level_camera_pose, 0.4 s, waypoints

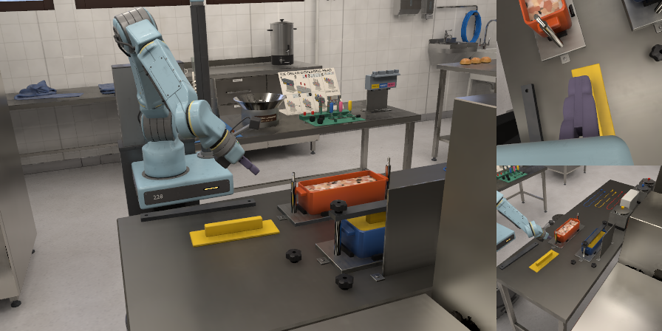R -1 361 1014, 69 71 14, 20 0 -98, 0. Base. Camera 533, -1 33 94, 100 4 0
R500590503569571514520500402000 B500500500

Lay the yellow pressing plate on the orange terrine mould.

R498594502569571514520500402040
